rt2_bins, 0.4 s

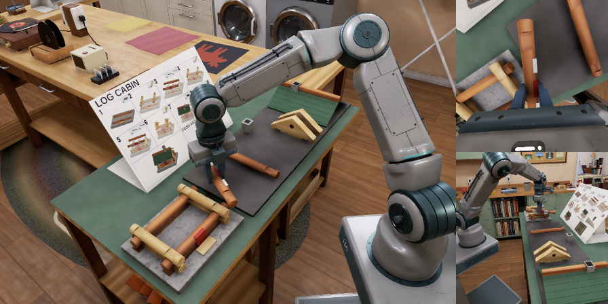R 502 -192 100, 0 0 -100, -91 -41 0, 24. Camera 457 456 721, 1 -77 -64, -100 4 -6

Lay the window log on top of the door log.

0 137 153 137 129 128 71 255
